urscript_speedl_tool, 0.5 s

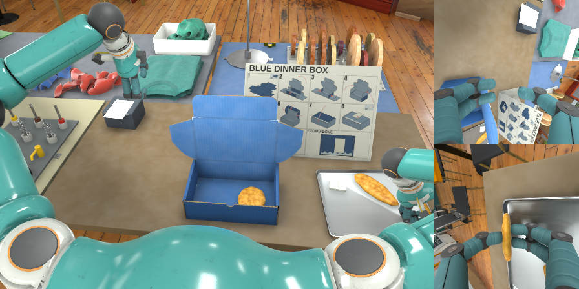R 527 768 566, 58 81 -6, -81 58 7, 9, tips 0 -13 127, 12 13 129, -12 13 129. L -218 466 792, 7 89 44, 11 -45 89, 32, tips 0 25 129, 12 -24 131, -12 -24 130. Base. Camera 805, -3 65 76, 100 5 0

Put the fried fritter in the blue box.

speedl(in_tool([-0.007, -0.017, -0.132, 0.00, 0.00, 0.00]), a=5) # right
rq_move(255) # right
set_thumb([0.000, 0.003, 0.000]) # right
set_index([0.000, 0.000, 0.000]) # right
set_middle([0.000, -0.002, 0.000]) # right
speedl(in_tool([0.000, 0.000, 0.000, 0.00, 0.00, 0.00]), a=5) # left
rq_move(190) # left
set_thumb([0.000, 0.000, 0.000]) # left
set_index([0.000, 0.000, 0.000]) # left
set_middle([0.000, 0.000, 0.000]) # left
set_base([0.000, 0.000, 0.000])
